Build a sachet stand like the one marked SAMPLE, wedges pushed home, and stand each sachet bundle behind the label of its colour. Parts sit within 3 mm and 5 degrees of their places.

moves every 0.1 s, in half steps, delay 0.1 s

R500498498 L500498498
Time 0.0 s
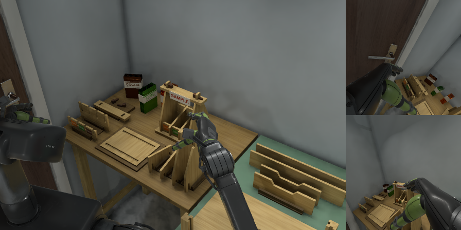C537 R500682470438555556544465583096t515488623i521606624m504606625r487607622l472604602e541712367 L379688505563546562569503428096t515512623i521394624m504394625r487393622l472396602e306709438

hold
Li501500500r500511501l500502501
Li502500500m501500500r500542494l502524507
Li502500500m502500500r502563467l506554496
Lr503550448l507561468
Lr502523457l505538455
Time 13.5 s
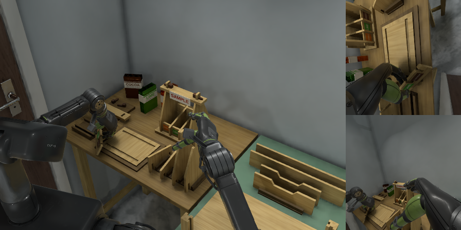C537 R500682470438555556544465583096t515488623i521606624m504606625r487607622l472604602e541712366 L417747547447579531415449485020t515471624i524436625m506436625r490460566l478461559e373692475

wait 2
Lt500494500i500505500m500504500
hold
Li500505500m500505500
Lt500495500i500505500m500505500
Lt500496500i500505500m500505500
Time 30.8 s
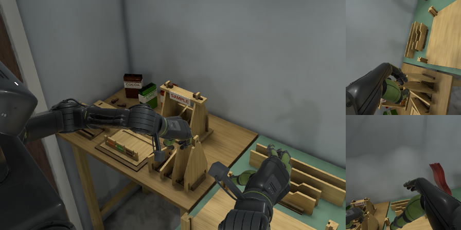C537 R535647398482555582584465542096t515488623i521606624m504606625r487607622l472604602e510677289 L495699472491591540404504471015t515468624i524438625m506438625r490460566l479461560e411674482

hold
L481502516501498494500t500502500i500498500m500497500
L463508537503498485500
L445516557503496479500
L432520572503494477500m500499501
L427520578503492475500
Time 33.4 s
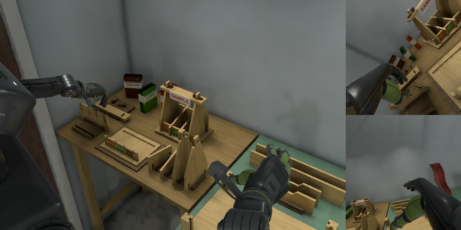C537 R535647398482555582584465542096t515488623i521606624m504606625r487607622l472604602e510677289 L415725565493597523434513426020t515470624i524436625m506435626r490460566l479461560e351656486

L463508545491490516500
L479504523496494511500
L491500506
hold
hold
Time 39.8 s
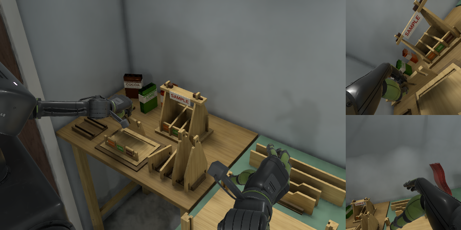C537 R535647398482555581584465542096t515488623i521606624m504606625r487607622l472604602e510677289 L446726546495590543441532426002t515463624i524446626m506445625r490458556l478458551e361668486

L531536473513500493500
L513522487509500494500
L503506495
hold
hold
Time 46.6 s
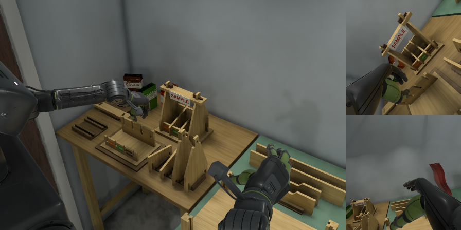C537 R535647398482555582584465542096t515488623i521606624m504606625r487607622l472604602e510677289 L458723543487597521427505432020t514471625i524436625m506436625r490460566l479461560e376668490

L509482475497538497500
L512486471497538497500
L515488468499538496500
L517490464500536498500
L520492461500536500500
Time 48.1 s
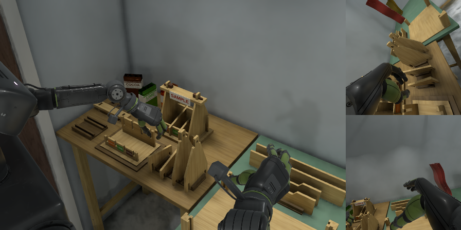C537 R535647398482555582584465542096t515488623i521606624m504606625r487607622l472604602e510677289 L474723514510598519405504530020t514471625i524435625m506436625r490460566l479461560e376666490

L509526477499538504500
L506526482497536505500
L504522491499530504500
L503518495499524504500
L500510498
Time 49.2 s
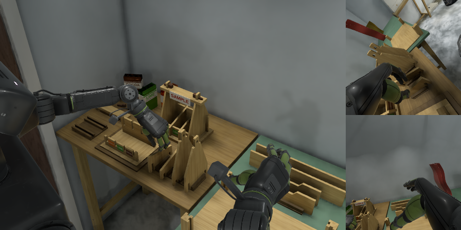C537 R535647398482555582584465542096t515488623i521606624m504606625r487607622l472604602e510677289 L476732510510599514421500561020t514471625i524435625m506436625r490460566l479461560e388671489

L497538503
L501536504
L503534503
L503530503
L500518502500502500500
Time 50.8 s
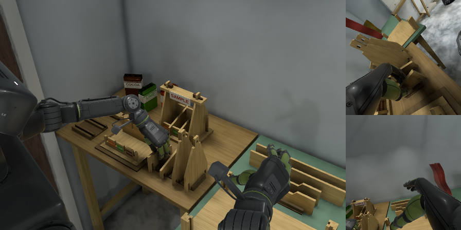C537 R535647398482555582584465542096t515488623i521606624m504606625r487607622l472604602e510677289 L477744512511599513422501562007t515464625i524441625m506442626r490460566l479461560e393676486

Lt500500499i500505500m500500499
Lt500494498i499502499m500503498
Lt501485495i498505498m500507497r500500498l500500498
Lt502476491i498508496m500511495r500500497l501500497
Lt503475490i498510496m499512494r500500497
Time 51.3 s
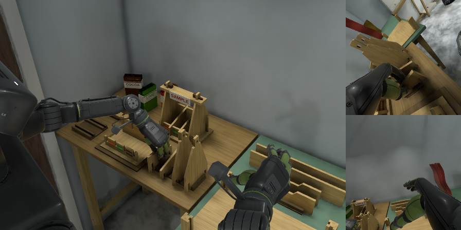C537 R535647398482555582584465542096t515488623i521606624m504606625r487607622l472604602e510677289 L477744512511599513422501562003t515462625i524443625m506444626r490460565l478461559e393676486

Lr500500497l501499497
Lr500500497
Lt503477490r500500497l500500498
L498490498r500500497l500500498
L498476498
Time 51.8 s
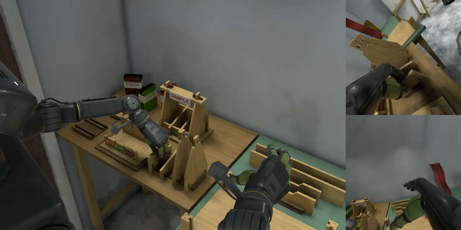C537 R535647398482555582584465542096t515488623i521606624m504606625r487607622l472604602e510677289 L477744511511599513422501562002t515461624i524443625m505444625r490460561l479460555e393676486

L498466500r500499497l500499498e492480510
L498464498
L498470498
Li498511496r500499499l500499499
L500494498
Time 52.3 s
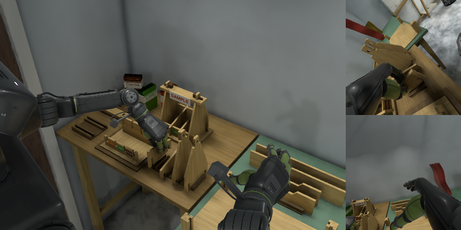C537 R535647398482555582584465542096t515488623i521606624m504606625r487607622l472604602e510677289 L477736512511599513422501562002t515461624i524443625m505444625r490459557l478459552e391673488

hold
Lr500499499l500500499
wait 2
L498472498500496500500
L496446501498490500500
L493430506496480499500
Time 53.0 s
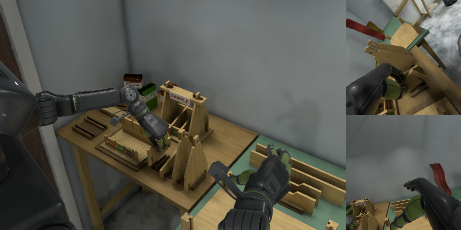C537 R535647398482555582584465542096t515488623i521606624m504606625r487607622l472604602e510677289 L477733512511599513420501561002t515461624i524443625m505444625r490458556l478459551e390672488

L491428506495470497500
L488438509493464497500
L488452509493462497500
L490462508493462497500
L490466508494462499500
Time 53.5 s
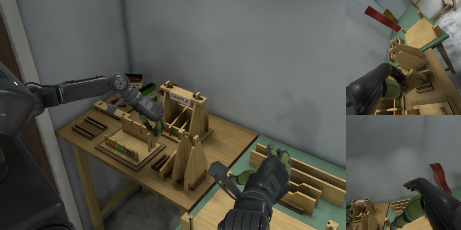C537 R535647398482555582584465542096t515488623i521606624m504606625r487607622l472604602e510677289 L474717514509599511406505534002t515461624i524443625m505444625r490458556l478459551e380665491

L490470508494462499500
L490474508494462499500t502478491r499499500e480478504
L490478508496462499500
L488478509496462499500
L488482509494462499500
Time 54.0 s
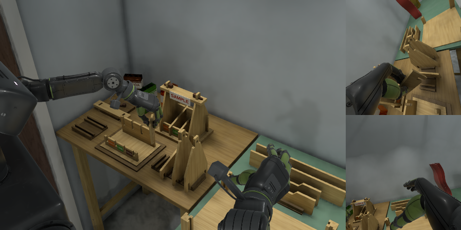C537 R535647398482555582584465542096t515488623i521606624m504606625r487607622l472604602e510677289 L472711517506600508400506499002t515461624i524443625m505444625r490457556l478459551e373660492

L490484508494462499500
L490484508496462501500
L490486508496462501500
L489486506496462501500
L488486509496462501500
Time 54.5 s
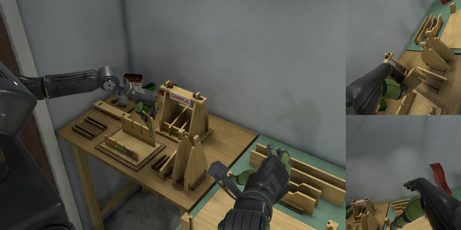C537 R535647398482555582584465542096t515488623i521606624m504606625r487607622l472604602e510677289 L469707519503600505407505464002t515461624i524443625m505444625r490457556l478459551e370658492

L490488508496462501500
L490490508496462501500
L490490508498462502500
L490492508498462502500
L489492506497462503500
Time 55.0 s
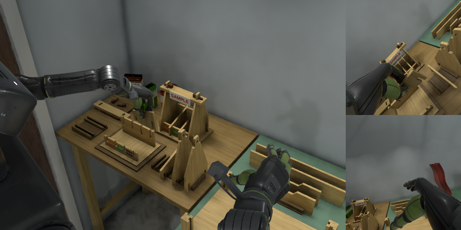C537 R535647398482555582584465542096t515488623i521606624m504606625r487607622l472604602e510677289 L466705522500600502425502433002t515461624i524443625m505444625r490457556l478459551e371658492

L489492506497462503500
L490494508498462502500
L490496508498462502500
L490496508498462502500
L489496506499462504500e525498503
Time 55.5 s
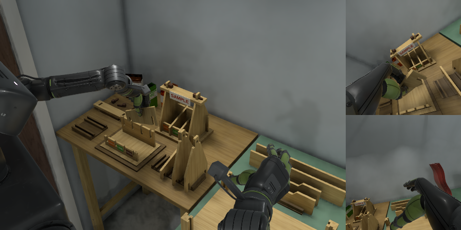C537 R535647398482555582584465542096t515488623i521606624m504606625r487607622l472604602e510677289 L463704525498600499454498411002t515461624i524443625m505444625r490457556l478459551e375659492

L489498506499462504500
L490498508499462504500
L490498508499462504500
L490498508499464504500
L488500509499464504500
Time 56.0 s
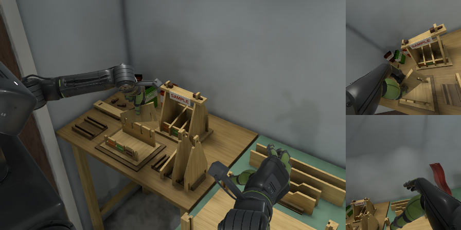C537 R535647398482555582584465542096t515488623i521606624m504606625r487607622l472604602e510677289 L461704527495600496488496401002t515461624i524443625m505444625r490457556l478459551e383659493

L488502509499462504500t501478491i498512495m500511495
L489504506499462504500
L490504508499462506500
L490504508501462506500
L490506508501462506500
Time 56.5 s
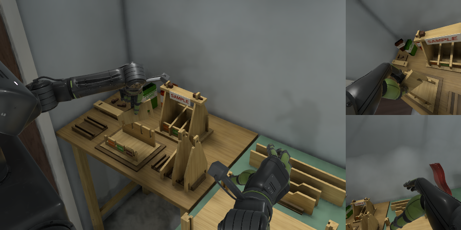C537 R535647398482555582584465542096t515488623i521606624m504606625r487607622l472604602e510677289 L458705530492599493524495403002t514461624i524444625m506443626r490457556l478459551e391661492

L488508509501462506500
L488510509501462506500e538498494
L489512506501464506500
L489516506501464506500
L490522508501462506500
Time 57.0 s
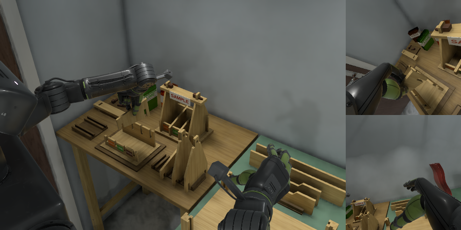C537 R535647398482555582584465542096t515488623i521606624m504606625r487607622l472604602e510676289 L455709532490599491556498417002t514461624i524444625m506443626r490457556l478459551e401662490

L490528508501464506500
L489534506501472506500
L491538504501480504500
L495526503500488502500
L498510500t503478491m500512494
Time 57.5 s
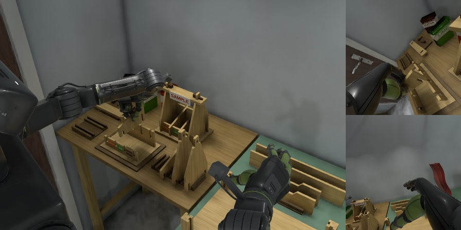C537 R535647398482555582584465542096t515488623i521606624m504606625r487607622l472604602e510676289 L453718534488598488576501435002t514461624i524444625m506443626r490457556l478459551e410664487

hold
hold
hold
L496506501498496502500
L497516503498492502500
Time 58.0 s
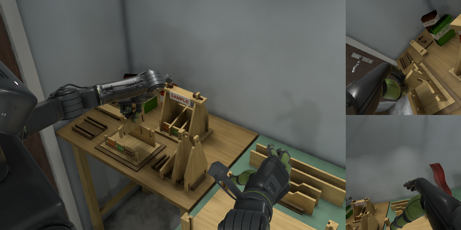C537 R535647398482555582584465542096t515488623i521606624m504606625r487607622l472604602e510676289 L453719534487598488577502436002t515461624i525444625m508443626r490457556l478459551e412665486

L498522502
L498524500500498500500
L496526499
L496528499
L498526498500500500500
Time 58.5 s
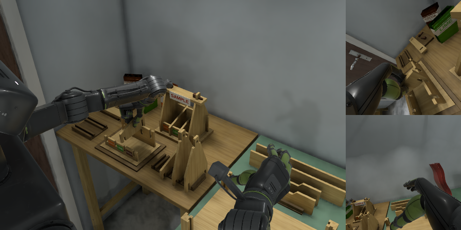C537 R535647398482555582584465542096t515488623i521606624m504606625r487607622l472604602e510676289 L453726535487598486579502439002t515461624i525444625m508443626r490457556l478459551e416666484

L500522498
L498514498
L498506498
hold
hold
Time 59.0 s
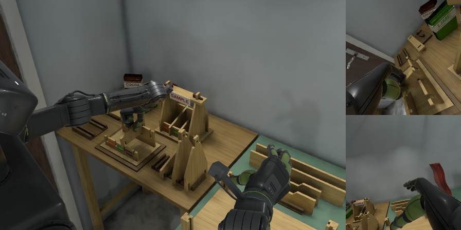C537 R535647398482555582584465542096t515488623i521606624m504606625r487607622l472604602e510676289 L453731535487598486579502439002t515461624i525444625m508443626r490457556l478459551e418668482

hold
L498502498498498500500
L498506498
L497506497t503478491m498513494
L496504499
L496504499
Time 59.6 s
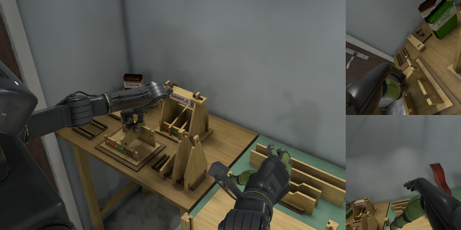C537 R536647398482555582584465542096t515488623i521606624m504606625r487607622l472604602e510676289 L453732535486598485580502440002t515461624i525444625m508444626r490457556l478459551e419668481

L498506498
L498506498
L498504498
L498502498
hold
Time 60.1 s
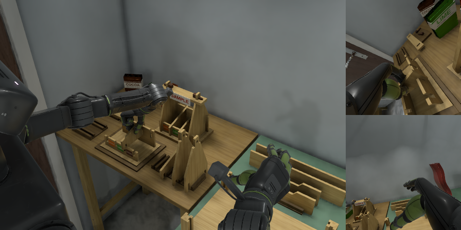C537 R535647398482555582584465542096t515488623i521606624m504606625r487607622l472604602e510676289 L453734535486598485580502440002t516461625i525444625m508444626r490457556l478459551e420669481

L498498498
hold
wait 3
L495498497t504478491i497511496
hold
hold
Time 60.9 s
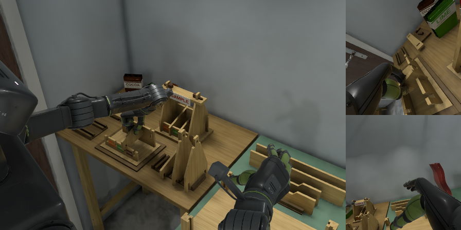C537 R535647398482555582584465542096t515488623i521606624m504606625r487607622l472604602e510676289 L453735535486598485580502440002t516461625i524444625m508444626r490457556l478459551e420669480

hold
L496502499498502500500
L496508501498504498500
L498510500
L498508498
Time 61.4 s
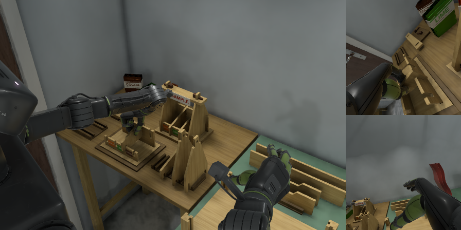C537 R535647398482555582584465542096t515488623i521606624m504606625r487607622l472604602e510676289 L453736535487598484579501438002t516461625i524444625m508444626r490457556l478459551e420669480

L498504498
L498504498
L498506498
L498506498
hold
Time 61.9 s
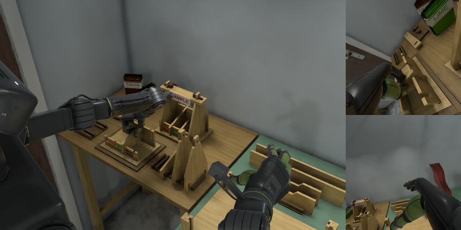C537 R535647398482555582584465542096t515488623i521606624m504606625r487607622l472604602e510676289 L453739535487598484579501438002t516461625i524444625m508444626r490457556l478459551e421670479

hold
L498498498
hold
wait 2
L498502498
L495508497
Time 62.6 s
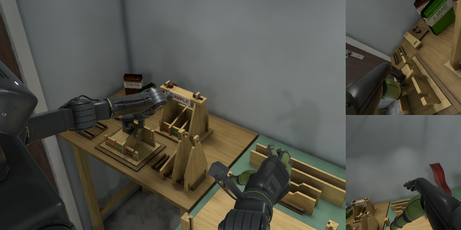C537 R535647398482555582584465542096t515488623i521606624m504606625r487607622l472604602e510676289 L453739535487598484579501438002t516461625i524444625m508444626r490457556l478459551e422670479

L495510497
L496510499
L498510498i498510496m497513493
L498508498502500500500
L498504498
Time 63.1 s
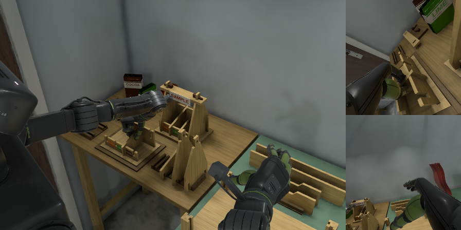C537 R535647398482555582584465542096t515488623i521606624m504606625r487607622l472604602e510676289 L453742535487598484579501438002t516461625i524444625m507444626r490457556l478459551e424671477

Lm500512494
L495500497
hold
hold
Lt502483494i498507497m499509496
